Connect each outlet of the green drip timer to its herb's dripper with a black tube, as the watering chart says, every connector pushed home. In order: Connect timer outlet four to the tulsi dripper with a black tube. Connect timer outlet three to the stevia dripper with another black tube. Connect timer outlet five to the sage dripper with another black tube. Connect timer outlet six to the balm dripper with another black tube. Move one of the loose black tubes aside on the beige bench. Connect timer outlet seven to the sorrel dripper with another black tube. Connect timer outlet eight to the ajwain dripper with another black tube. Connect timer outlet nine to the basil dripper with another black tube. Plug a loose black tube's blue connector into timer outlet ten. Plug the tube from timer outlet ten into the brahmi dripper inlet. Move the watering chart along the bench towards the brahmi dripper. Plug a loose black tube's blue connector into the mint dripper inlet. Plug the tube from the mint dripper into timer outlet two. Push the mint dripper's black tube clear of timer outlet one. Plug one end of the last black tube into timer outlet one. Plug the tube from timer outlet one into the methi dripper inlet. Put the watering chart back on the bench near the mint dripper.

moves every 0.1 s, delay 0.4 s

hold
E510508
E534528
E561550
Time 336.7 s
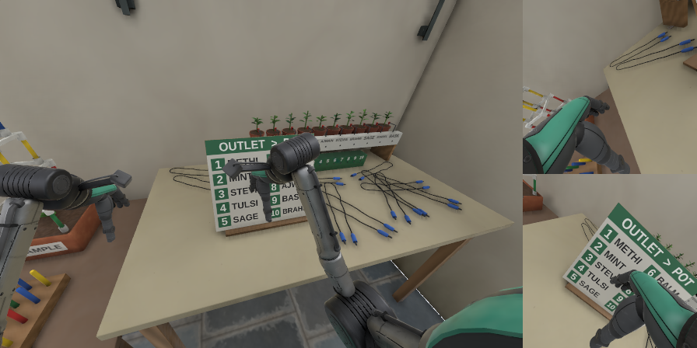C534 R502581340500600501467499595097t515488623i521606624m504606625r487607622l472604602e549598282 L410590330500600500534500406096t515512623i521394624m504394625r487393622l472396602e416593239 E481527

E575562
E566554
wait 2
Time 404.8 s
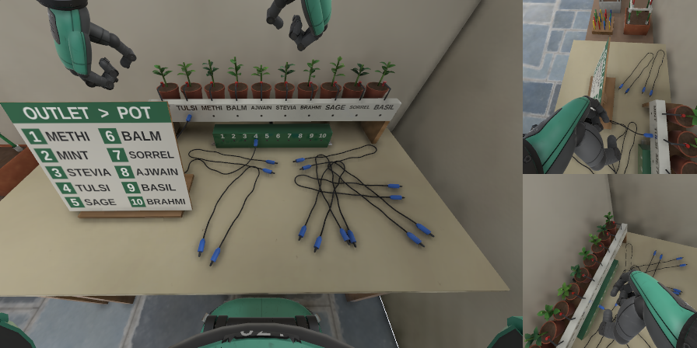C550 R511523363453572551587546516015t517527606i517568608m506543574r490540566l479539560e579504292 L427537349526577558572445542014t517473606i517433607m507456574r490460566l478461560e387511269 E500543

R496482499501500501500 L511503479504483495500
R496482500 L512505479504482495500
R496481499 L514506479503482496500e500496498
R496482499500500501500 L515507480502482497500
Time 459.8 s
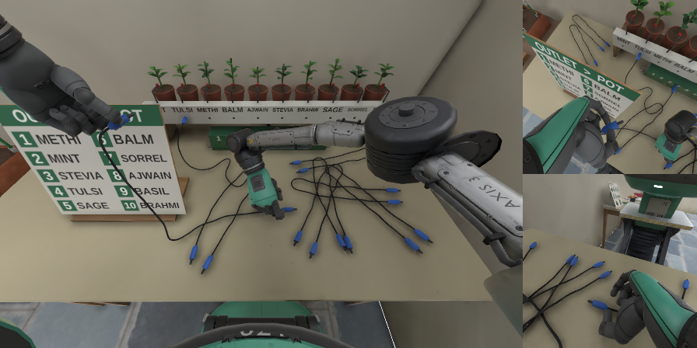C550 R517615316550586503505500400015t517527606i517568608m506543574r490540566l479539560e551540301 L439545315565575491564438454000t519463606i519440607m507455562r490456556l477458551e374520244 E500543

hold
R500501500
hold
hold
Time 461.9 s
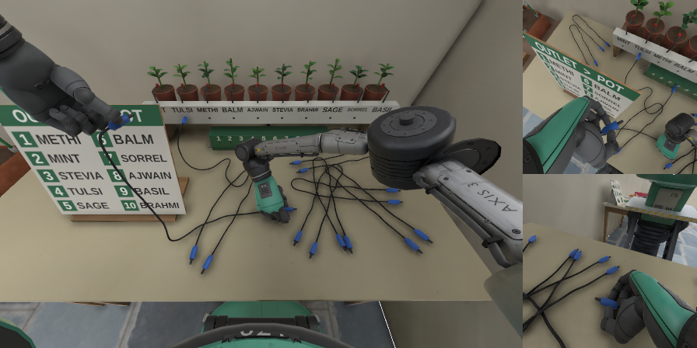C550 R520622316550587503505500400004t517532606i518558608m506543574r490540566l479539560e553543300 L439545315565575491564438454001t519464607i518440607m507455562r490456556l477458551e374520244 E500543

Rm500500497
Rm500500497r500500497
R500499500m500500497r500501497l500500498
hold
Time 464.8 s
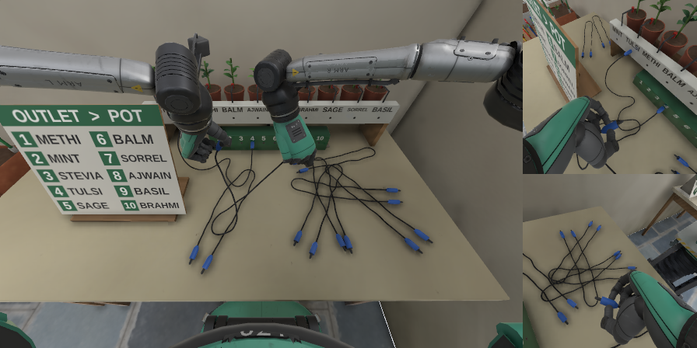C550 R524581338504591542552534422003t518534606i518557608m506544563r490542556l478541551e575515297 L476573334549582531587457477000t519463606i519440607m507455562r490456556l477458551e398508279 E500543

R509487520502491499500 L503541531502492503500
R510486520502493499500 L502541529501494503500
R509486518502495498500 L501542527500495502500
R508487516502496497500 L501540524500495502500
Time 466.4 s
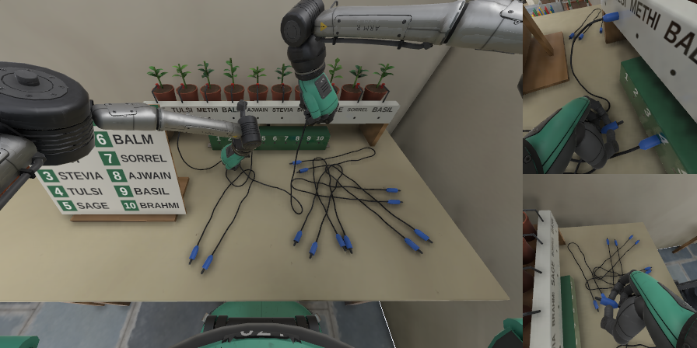C550 R534568359491588546574537444003t518534606i518557608m506544563r490542556l478541551e579510295 L480614366529585545595468500001t519464606i519440607m507455562r490456556l477458551e430530299 E500543

L500500500
hold
L501500502
L501499507
L502498511499501500500
L502497513498501500500
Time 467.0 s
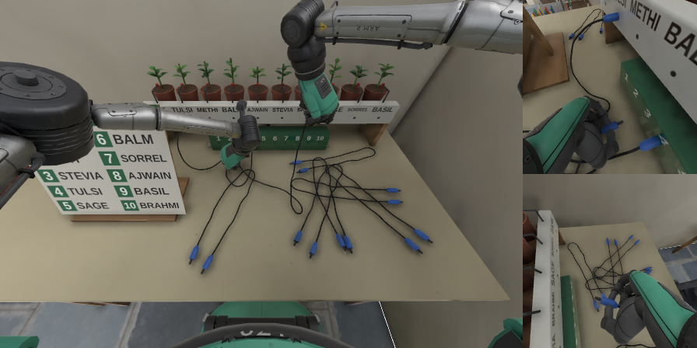C550 R534568359491588546574537444003t518534606i518557608m506544563r490542556l478541551e579510295 L480614366529585545595468501001t519464606i519440607m507455562r490456556l477458551e430529299 E500543

L502498513498500500500
L502498513498500500500
L502498511
L502498508
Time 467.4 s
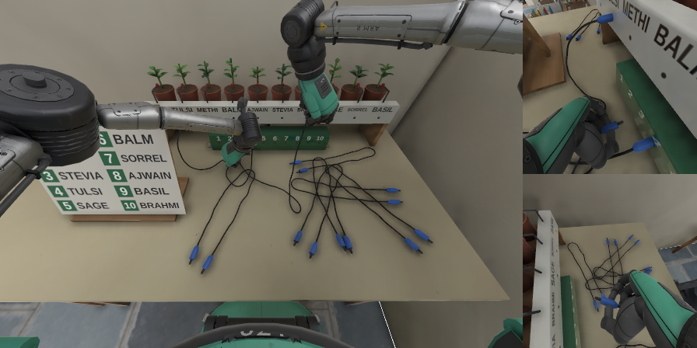C550 R534567359491588546574537444003t518534606i518557608m506544563r490542556l478541551e579510295 L481613369529585544595468500001t519464606i519440607m507455562r490456556l477458551e432530300 E500543

L500499506
R500499500 L500500506
L500499505
L500497503
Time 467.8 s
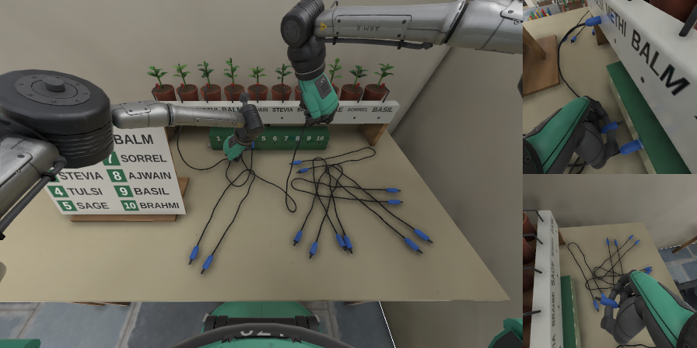C550 R534568359491588546574537444003t518534606i518557608m506544563r490542556l478541551e579510295 L481613374529586542595468501001t519464606i519440607m507455562r490456556l477458551e436532300 E500543

L499496502
L499495502
L500496502
L500498502t501494497i501506497
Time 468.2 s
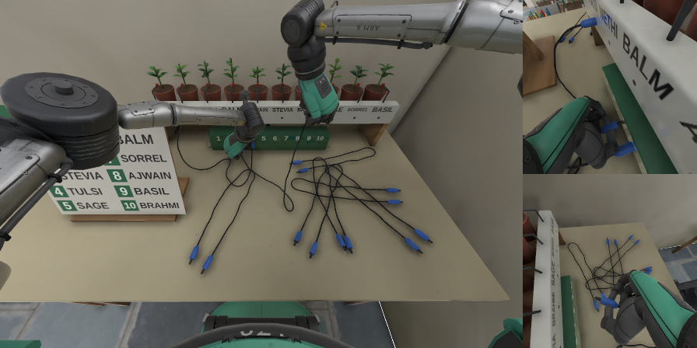C550 R534567359491588546574537444003t518534606i518557608m506544563r490542556l478541551e579510295 L482613376529586542595468501001t519464606i519440607m507455562r490456556l477458551e437533300 E500543

Lt501493497i501507497
Lt501492496i502508496
Lt501491496i502509496
Lt501490495i502511494
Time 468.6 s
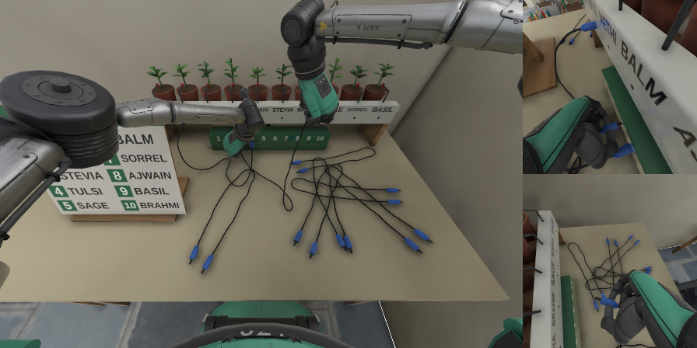C550 R534567359491588546574537444003t518534606i518557608m506544563r490542556l478541551e579510295 L481611377529586542595468501001t518464606i518440607m507455562r490456556l477458551e437532300 E500543

Lt501489495
hold
hold
hold
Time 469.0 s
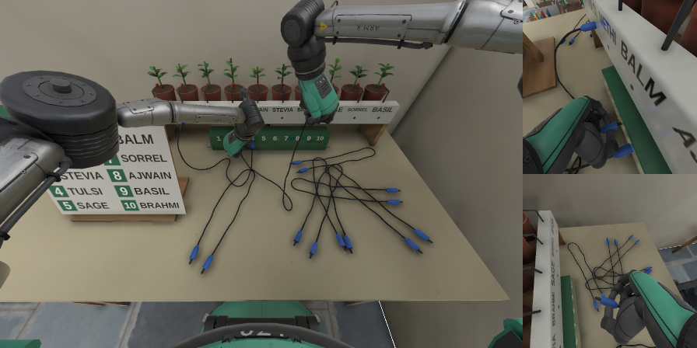C550 R534567359491588546574537444003t518534606i518557608m506544563r490542556l478541551e579510295 L481611377529586542595468501001t518463606i519439607m507455562r490456556l477458551e437532300 E500543

hold
L501499503t502487493i503514492l501501500
L501499505t503481488i504519488r500501500
L501499507t503480487i504520487
L502499508i503521486
L502499508
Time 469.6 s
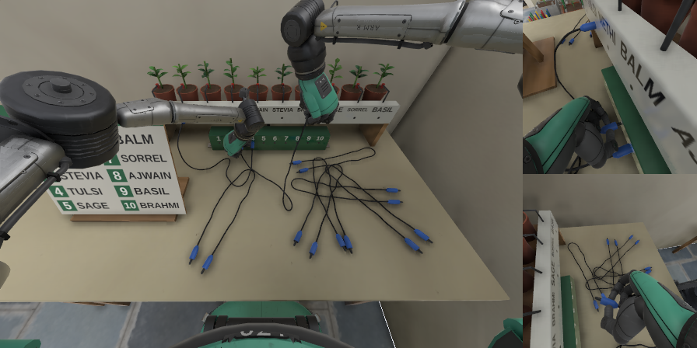C550 R534567359491588546574537444003t518534606i518557608m506544563r490542556l478541551e579510295 L481611377529586542595468501001t518463606i518439607m507455562r490456556l477458551e437532300 E500543

L502499509
L502498510
L502498511
hold
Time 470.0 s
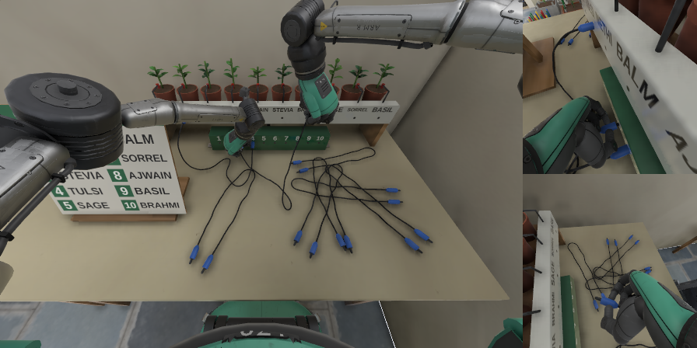C550 R534567359491588546574537444003t518534606i518557608m506544563r490542556l478541551e579510295 L481611379529586542595468501000t517462605i518439607m507455562r490457556l478459551e439533301 E500543

hold
hold
hold
hold
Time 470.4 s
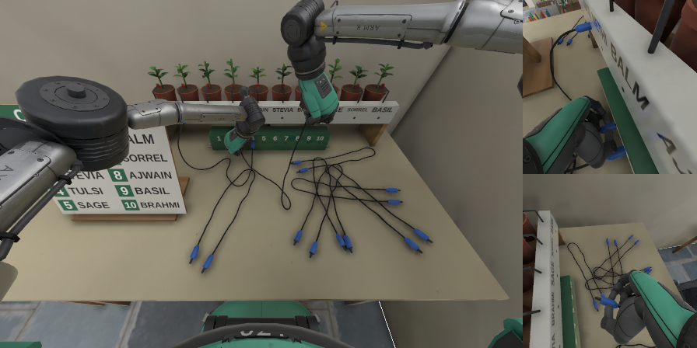C550 R534567359491588546574537444003t518534606i518557608m506544563r490542556l478541551e579510295 L482612381529586542595468502000t516462605i518439608m507455562r490457556l478459551e441534301 E500543

L501497504
L501497502t506482489
L500497500
L500498498
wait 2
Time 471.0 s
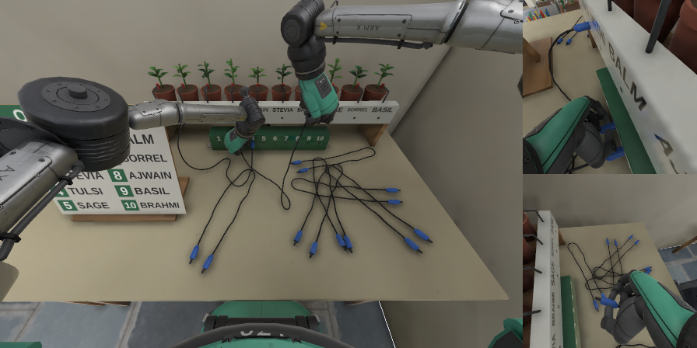C550 R534567359491588546574537444003t518534606i518557608m506544563r490542556l478541551e579510295 L482612380529586542595468501000t516461605i518439608m507455562r490457556l478459551e441534301 E500543

hold
hold
L500499499
hold
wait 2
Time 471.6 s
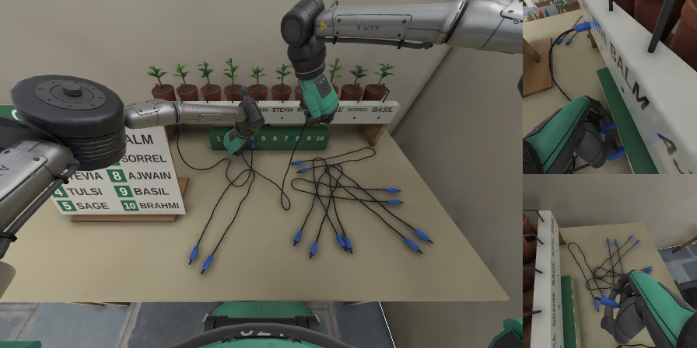C550 R534567359491588546574537444003t518534606i518557608m506544563r490542556l478541551e579510294 L481612380529586542595468501000t517462606i519439608m507455562r490457556l478459551e439533300 E500543

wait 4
Li504520485
Rt500508496i502491495r500501500l500501500 Lt502491495i501511494
Rt500509495i502490494 Lt500501500i500501500
Rt500510495i502489494m500501500 Li501499500
Rt501510496 Lt500502500i501498500
Lt500502501i500498500
Lt500503500i500497499
L500500500t500508501i499494499m500501505r500502503l500501501
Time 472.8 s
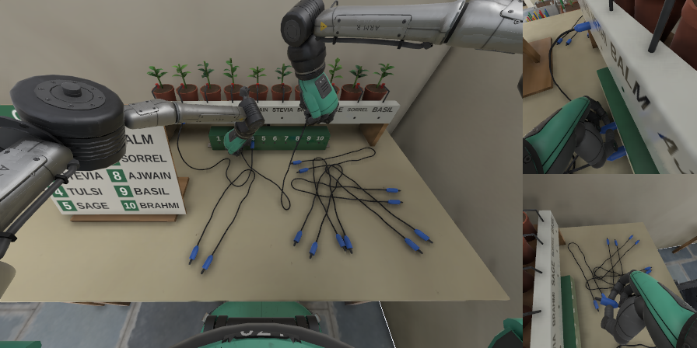C550 R534567359491588546574537444002t517534606i519557608m506544563r490543556l478542551e579510294 L481612380529586542595468501000t517462606i518439608m507455562r490457556l478459551e439533300 E500543

Lt500508501i499495500m500501506r500502506l501502505
Li499498500m500500506r500501505l501501504
Lt500503499m499500506r500500503l501501503
L499498499t500501499m499500505r500500502l500500502
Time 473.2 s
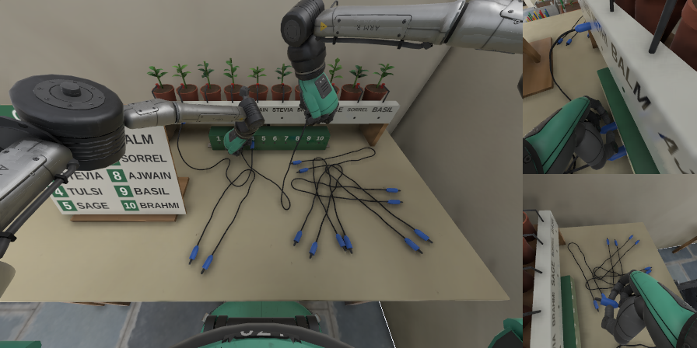C550 R534567359491588546574537444002t517534606i518557608m506545563r490543556l478542551e579510295 L481612380529586542595468501005t517465606i519437608m507455562r490457556l478459551e439533300 E500543

L499494498m500501504r500500502
L498491495r500500502l500500502
L497490490m500500501r500500502
L496491486m500500501r500500502l501500502
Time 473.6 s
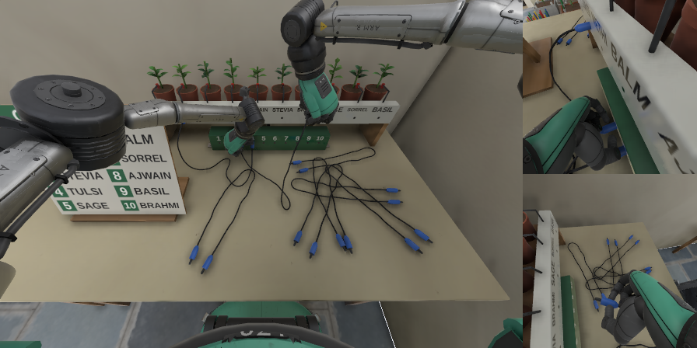C550 R534567359491588546574537444002t517534606i518557608m506545563r490543556l478542551e579510295 L481612380529586542595468501014t517473607i518432608m507456570r490459561l478460555e439533300 E500543

L498494483r500500502
L498495481
L499495481r500501501l500500501
R500501500 L499492483
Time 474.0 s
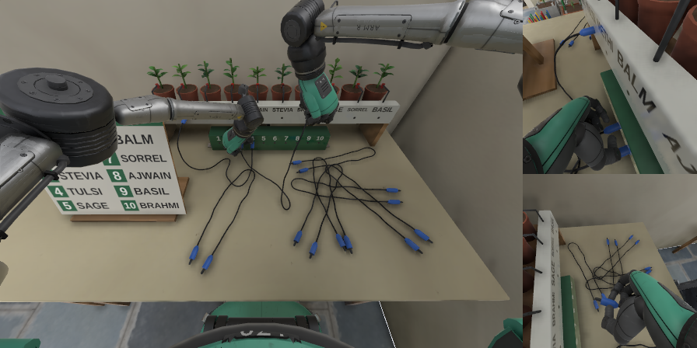C550 R534567359491588546574537444002t517534606i518557608m506545563r490543556l478542551e579510294 L480609377529586542595468501014t517473606i517433607m506456573r490459564l478461557e436531300 E500543

R500503501500499501500 L499486486
R500506504500497501500 L499477488499501499500
R499508505501496501500 L498468489500501498500
R497508506502494501500 L497460489500501497500
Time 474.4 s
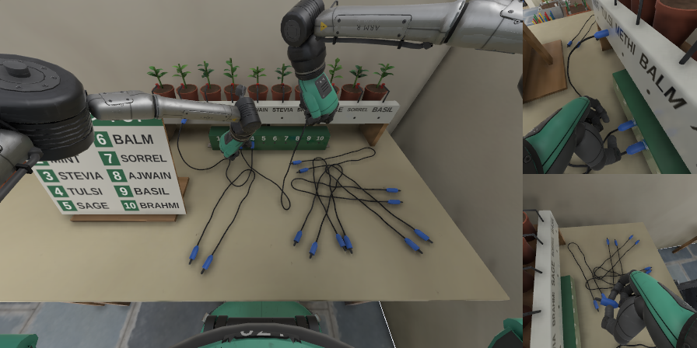C550 R534567359491588546574537444002t517534606i518557608m506545563r490543556l478542551e579510295 L480606370529586542595468501014t517473606i518433607m506457574r490459566l479461559e430527299 E500543

R496506507502491501500 L496454489500501497500
R493502509503487501500 L496452490501502496500
R489498509504484501500 L495454491501502496500
R485496508504482501500 L495461494501502496500
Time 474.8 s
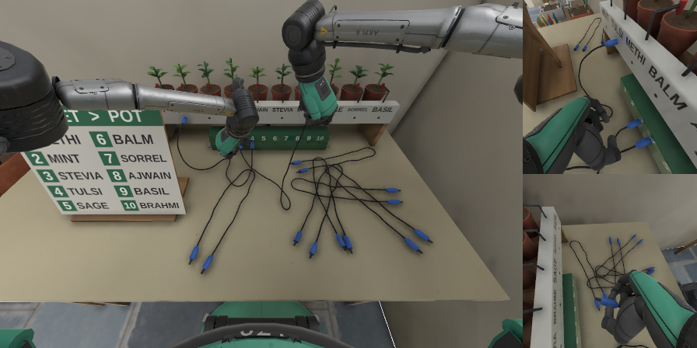C550 R533570360488588546575538447002t517534606i518557608m506545563r490543556l478542551e579511295 L479597364531585542594466500014t517473606i518433607m506457574r490460566l478461559e425521297 E500543

R483497508504481501500 L495469497501501496500
R481506508505481500500 L497475500501501496500e490490492
R480517509505482499500 L498477501501501497500e494488493
R481530510504485499500t502511495i502488494 L500479500502500498500e497490495
